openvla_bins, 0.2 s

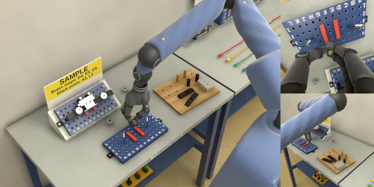R -27 110 1646, -14 73 67, -92 16 -37, 0, tips 0 -11 176, 15 6 177, -15 9 177. Base. Camera 2155, 1 -72 -70

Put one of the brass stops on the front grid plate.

128 128 128 127 127 129 0 128 128 128 128 128 128 128 128 128 128 128 128
